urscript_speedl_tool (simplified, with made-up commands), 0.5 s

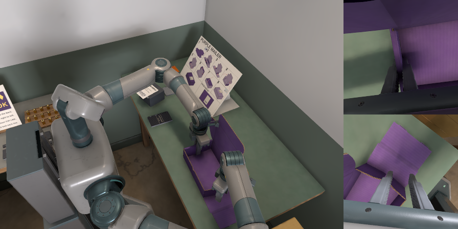R 203 1027 484, -1 100 0, -67 0 -74, 40. L 123 1100 755, 0 100 0, 36 0 -93, 9. Base. Camera 1118, 0 74 68, 100 1 0

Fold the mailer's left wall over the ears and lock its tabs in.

right: speedl(in_tool([0.098, 0.042, 0.032, -0.01, -0.02, -1.20]), a=5)
right: rq_move(233)
left: speedl(in_tool([-0.001, -0.025, 0.008, 0.00, 0.00, 0.00]), a=5)
left: rq_move(255)
set_base([0.000, 0.000, 0.000])
